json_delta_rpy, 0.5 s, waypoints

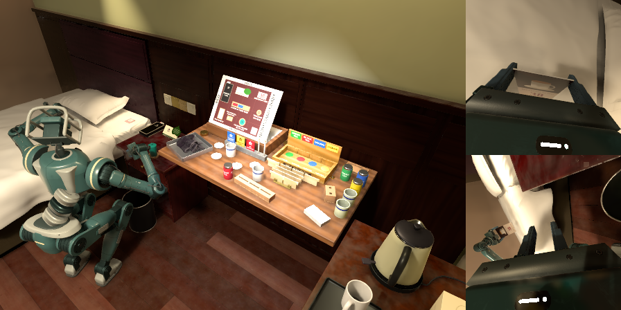R 445 -87 79, 34 76 -55, -21 -51 -83, 30. L 513 593 194, 21 74 -65, 97 -26 2, 100. Base. Camera -946 -1268 1239, 78 24 -57, 30 -95 0

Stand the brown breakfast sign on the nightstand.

{"right": {"position": {"x": 0.0, "y": 0.0, "z": 0.1}}, "left": {"position": {"x": 4.1, "y": -7.9, "z": 2.3}, "rotation": {"roll": 1.7, "pitch": 0.1, "yaw": -21.5}, "grip": 0.87}, "base": {"forward": 0.0, "left": 0.2, "turn_left": 0.0}}
